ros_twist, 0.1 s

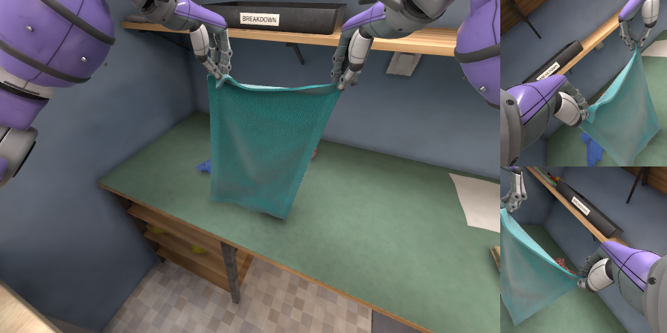R 545 -87 462, 20 5 -98, 95 22 21, 1, tips 15 40 124, 21 56 126, 4 56 125, -13 50 122. L 548 154 462, 18 -11 -98, -85 49 -21, 0, tips 16 -45 121, 21 -58 126, 5 -58 125, -12 -51 121. Base. Head 10 42. Camera 133 15 594, 73 13 -67, 17 -98 0

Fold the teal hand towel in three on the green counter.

right_twist: {linear: {x: -0.001, y: 0.005, z: 0.004}, angular: {x: 0.00, y: 0.00, z: 0.00}}
right_gripper: {position: 0.000}
right_thumb: {thumb_x: 0.000, thumb_y: 0.000, thumb_z: 0.000}
right_index: {index_x: 0.000, index_y: 0.000, index_z: 0.000}
right_middle: {middle_x: 0.000, middle_y: 0.000, middle_z: 0.000}
right_ring: {ring_x: 0.000, ring_y: 0.000, ring_z: 0.000}
left_twist: {linear: {x: 0.000, y: 0.000, z: 0.000}, angular: {x: 0.00, y: 0.00, z: 0.00}}
left_gripper: {position: 0.000}
left_thumb: {thumb_x: 0.000, thumb_y: 0.000, thumb_z: 0.000}
left_index: {index_x: 0.000, index_y: 0.000, index_z: 0.000}
left_middle: {middle_x: 0.000, middle_y: 0.000, middle_z: 0.000}
left_ring: {ring_x: 0.000, ring_y: 0.000, ring_z: 0.000}
cmd_vel: {linear: {x: 0.000, y: 0.000}, angular: {z: 0.00}}
head: {pan: 0.00, tilt: 0.00}
